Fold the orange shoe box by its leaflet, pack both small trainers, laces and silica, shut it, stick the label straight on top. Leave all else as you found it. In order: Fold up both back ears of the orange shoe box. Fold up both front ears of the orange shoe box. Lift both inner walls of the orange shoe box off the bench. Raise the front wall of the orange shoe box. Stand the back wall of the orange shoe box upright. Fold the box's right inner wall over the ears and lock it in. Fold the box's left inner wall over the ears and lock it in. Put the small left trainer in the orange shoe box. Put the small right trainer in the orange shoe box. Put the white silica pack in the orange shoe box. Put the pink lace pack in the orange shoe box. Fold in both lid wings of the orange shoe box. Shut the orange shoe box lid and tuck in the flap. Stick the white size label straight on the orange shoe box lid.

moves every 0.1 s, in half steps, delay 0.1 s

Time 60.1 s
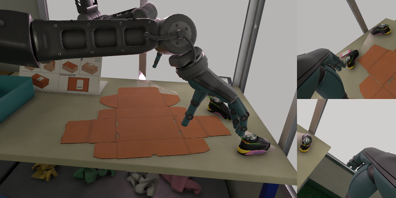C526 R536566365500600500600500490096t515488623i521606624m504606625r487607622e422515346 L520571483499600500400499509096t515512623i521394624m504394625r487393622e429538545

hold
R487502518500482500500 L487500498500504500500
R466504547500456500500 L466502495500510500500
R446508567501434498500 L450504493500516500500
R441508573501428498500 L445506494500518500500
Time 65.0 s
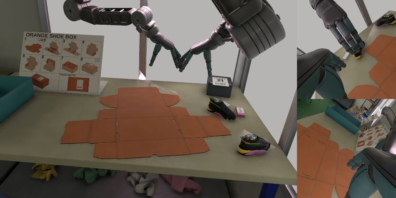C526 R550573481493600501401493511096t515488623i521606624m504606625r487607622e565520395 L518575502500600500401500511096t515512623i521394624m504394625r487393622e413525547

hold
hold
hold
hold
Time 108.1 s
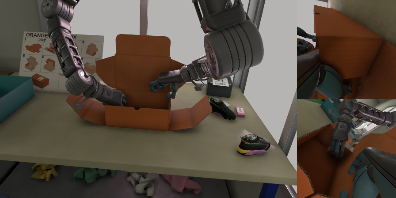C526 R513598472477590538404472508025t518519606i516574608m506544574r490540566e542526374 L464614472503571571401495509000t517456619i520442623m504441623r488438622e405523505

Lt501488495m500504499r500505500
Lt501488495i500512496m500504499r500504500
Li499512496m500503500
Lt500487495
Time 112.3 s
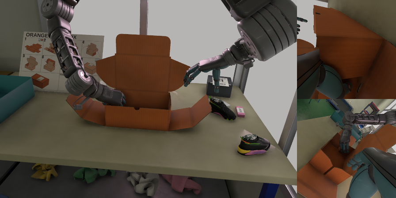C526 R553583460483597517402481508096t515487623i521602625m504603625r488603621e559515373 L464614472503570571401495509000t517455620i521442624m504445623r488443622e405523505

R535508493498500503500i500494500m500494500r500495500
R534508495498500503500i500490500m500488500r500488500
R534508495496500502500t500505500i500496500m500495500r500490500
R534510495496500502500t500512500i500490500m500489500r500488500
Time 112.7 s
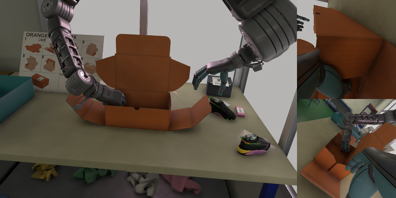C526 R559585459480597516403479509079t515498624i521591626m504592625r488592622e561515376 L464614472503570571401495509000t517455620i521442624m504445623r488443622e405523505

R535510493496498505500t500511500i500496500m500495500r500495500
R534508495t500511500i500490500m500489500r500494500
R534508495498500503500t500503500i500496500m500495500r500495500
R534508495496500502500t500510500i500489500m500489500r500489500
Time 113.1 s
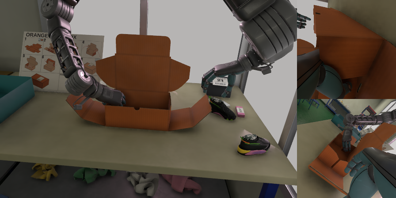C526 R566587458478596514403476508056t515511625i521582626m504581625r488584622e563516379 L464614472503570571401495509000t517455620i521442624m504445623r488443622e405523505

R535508493495500504500t501507500i500497500m500498500r500494500
R534508495t500502500i500497500m500496500r500497500
R532510494498498503500t500503500i500497500m500497500r500497500
R525508496t500509499i500492499m500496499
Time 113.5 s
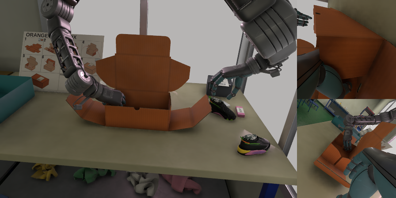C526 R573588456475596512404474509045t515516625i521577626m504576625r488577622e565516383 L464614472503570571401495509000t517455620i521442624m504445623r488443622e405523505

R514504498t500503500i500497500m500498500
hold
hold
hold
R498534499499502502500
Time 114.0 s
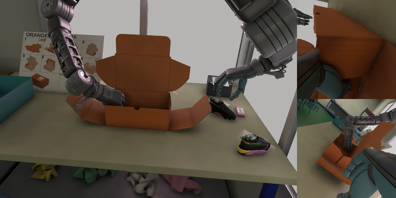C526 R574589456475596511404474508039t515520625i521573626m504574625r488575622e565516385 L464614472503570571401495509000t517455620i521442624m504445623r488443622e405523505

R497568498500502503500
R494588498502502504500
R494582498502500504500
R476552499504500505500
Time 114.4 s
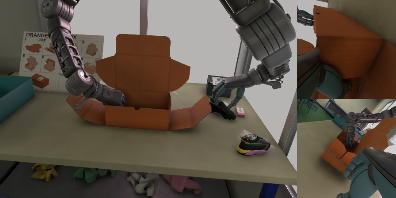C526 R574602456473595512405472509039t515520625i521573626m504574625r488574622e563521392 L464614472503570571401495509000t517456620i521442624m504445623r488443622e405523505

R453522503504502505500
R439504502504502505500
R435500504505502506500
R439492505504502511500
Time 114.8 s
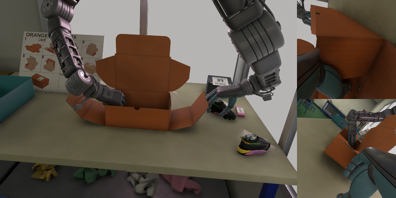C526 R564607457469594515406467509039t515520625i521573626m504574625r488574622e559523389 L464614472503570571401495509000t517456620i521442624m504445623r488443622e405523505

R443486503504500515500m500501500e487504483
R448480504503500522500e490504493 L496510505i499511496m500502499
R448476504501500528500
R448476504502500534500
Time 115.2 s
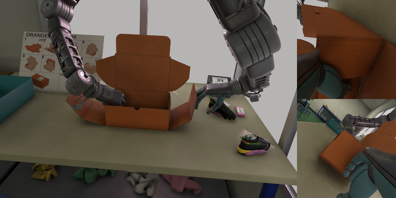C526 R553603458458589518411456509039t515519625i521573626m504574625r488574622e556525388 L464614472503570571401495509000t517456620i520442624m504445623r488443622e405523505

R446480505503500537500
R444486506504500535500
R441490506502500531500t500495500i500506500m499506500r500505500
R438494504501500523500t500492500i500511500m500508500r500508500
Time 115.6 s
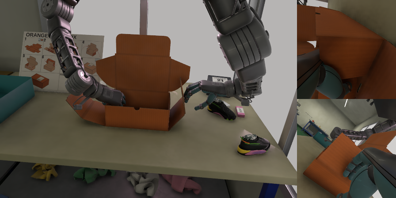C526 R541599459438576520424436507039t515519625i521572625m504575625r488575622e552528391 L464614472503570571401495509000t517455620i520442624m504445623r488443622e405523505

R436494505t500496500i500509500m500504500r500504500
R441492506500500500500t500495500i500510499m500504500r500505500
R450490508500500493500t500495500i501509499m500504500r500505500
R455494507501500488500t500492500i501512499m500507500r500508500
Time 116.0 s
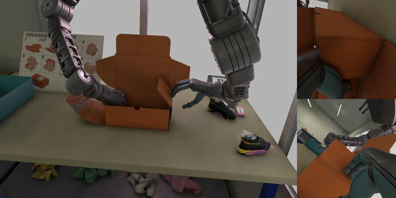C526 R529597460433572520428431507056t515512625i521584625m504582625r488582622e547529387 L464614472503570571401495509000t517455620i520442624m504445623r488443622e405523505

R458498506501502486500t500495500r500505500
R462502507501502486500t500494500i500505500m500507500r500505500
R466502505502502484500i499499501m500507500
R469502505502502484500i499497501
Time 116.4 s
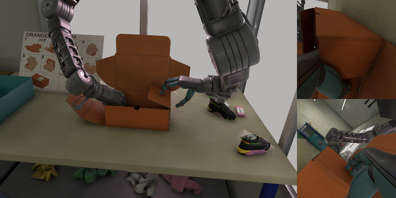C526 R522597462440578520422438508073t515505625i521594625m504589625r488590622e544529382 L464614472503570571401495509000t517455620i520442624m504445623r488443622e405523505

R472502504502502484500r500501500
R482502504i500498500e501494488
R492502501501500496500m500498500
hold
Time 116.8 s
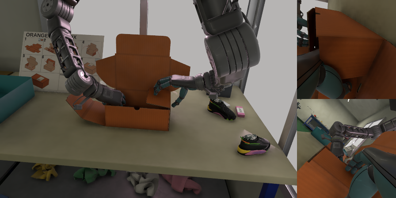C526 R517597462448582521417445508074t515503625i521590625m504593625r488591622e544528379 L464614472503570571401495509000t517455620i520442624m504445623r488443622e405523505

Ri501500500
hold
hold
R494510501504502491500t500501500i500498500m500499500r500499500
R492520501506504482500t501507500i500494500m500497500r500496500
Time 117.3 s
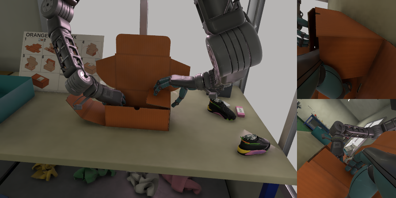C526 R517597463448583522416446508073t515503625i521590625m504591625r488591622e544527379 L464614472503570571401495509000t517455620i520442624m504445623r488443622e405523505

R493526500508506479500t501518500i499489500m500494500
R494526501508506479500t501515500r500495500
R496526499509506482500t500508499i500492500m500495500r500494500 Lt500488494i500512495
R493524500510504483500t501500500i500495500m500498500r500494500
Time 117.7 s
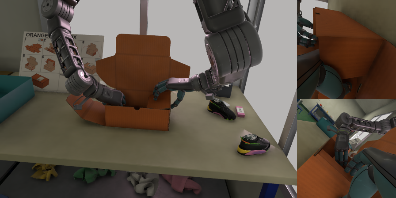C526 R517602463462588528410458509056t515513625i521584625m504585625r488586622e542526375 L464614472503570571401495509000t517455620i520442624m504445623r488443622e405523505

R493524500509504484500
R498522499510504483500t502505500i500495500m500496500r500495500
R501518498511504481500i500496500r500494500
R502516497510504480500t501506499i500496500m500496500
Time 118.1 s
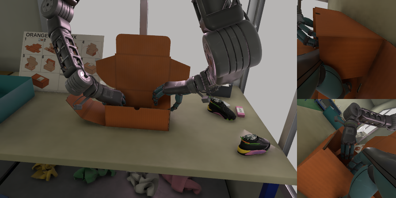C526 R517606463474590535405469509051t515514625i521578625m504582625r488579622e540525371 L464614472503570571401495509000t517456620i520442624m504445623r488443622e405523505

R502514497510502480500t500506500i500496500m500496500r500495500
R504514498508502479500t500507500i500495500m500496500r500496500
R504512498508502479500t501507499i500494499m500495499r500496500
R504510498508502479500t501508498i500493499m500495499r500496500
